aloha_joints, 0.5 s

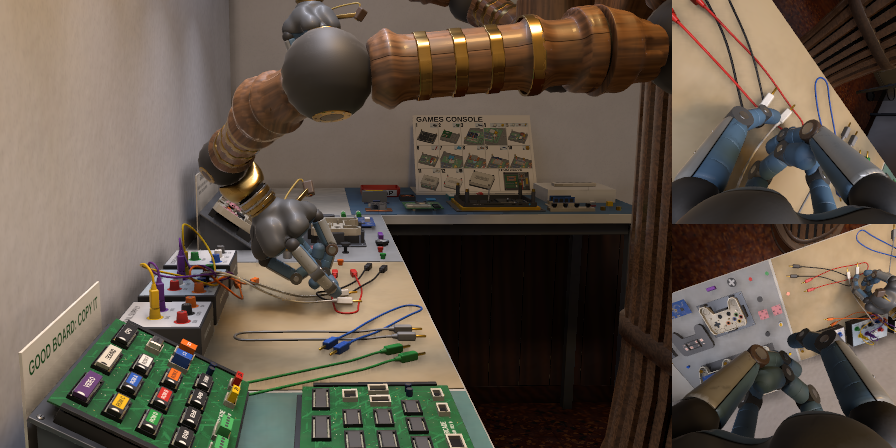R joints 87 108 -75 107 120 -99 0, 519 -496 367, -7 13 -99, 90 44 0, 0, tips 0 20 150, 20 0 179, 0 -24 108, -19 0 179. L joints 6 87 -109 79 129 -84 67, 508 -123 37, -64 -3 -77, -77 -4 64, 0, tips 0 -20 149, 20 0 179, 0 24 107, -20 0 179. Torso joints 300. Base. Camera 581 1174 383, -6 -98 -18, -100 6 0
[0.105, 1.521, -1.901, 1.370, 2.253, -1.467, 1.167, 0.00, 0.000, -0.020, 0.149, 0.020, 0.000, 0.179, 0.000, 0.024, 0.107, -0.020, 0.000, 0.179, 1.511, 1.879, -1.307, 1.865, 2.089, -1.724, -0.005, 0.00, 0.000, 0.020, 0.150, 0.020, 0.000, 0.179, 0.000, -0.024, 0.108, -0.019, 0.000, 0.179, 0.300, 0.000, 0.000, 0.000]

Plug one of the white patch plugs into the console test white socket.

[0.189, 1.533, -1.929, 1.500, 2.242, -1.311, 1.304, 0.00, 0.000, -0.026, 0.143, 0.020, 0.000, 0.179, 0.000, 0.026, 0.113, -0.020, 0.000, 0.179, 1.511, 1.878, -1.308, 1.864, 2.088, -1.724, -0.006, 0.00, 0.000, 0.026, 0.141, 0.020, 0.000, 0.179, 0.000, -0.026, 0.113, -0.020, 0.000, 0.179, 0.300, 0.000, 0.000, 0.000]
